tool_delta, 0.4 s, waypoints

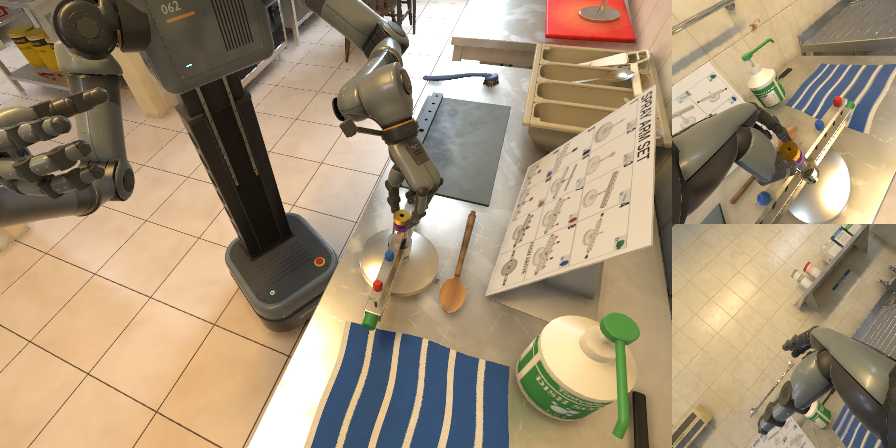R -269 180 310, 94 -11 32, 30 -18 -94, 96, tips 17 -13 122, 29 106 123, 6 107 125, -18 107 121. L 83 510 446, -16 98 -12, -66 -2 75, 13, tips 17 -27 123, 25 -67 125, 6 -45 63, -14 -43 56. Base. Camera 1529, -7 76 64, 100 9 0

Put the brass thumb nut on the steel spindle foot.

R500500500t500500500 L501498500494500529487t503485496i499514496m500500500r500500500 B500500500
